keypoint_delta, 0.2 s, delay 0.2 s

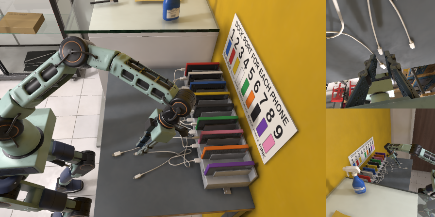R -51 751 393, -46 88 -7, 16 0 -99, 22. Base. Camera 802, 3 79 61, 100 -4 0

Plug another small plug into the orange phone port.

R496523499501500500500500500 B500500500
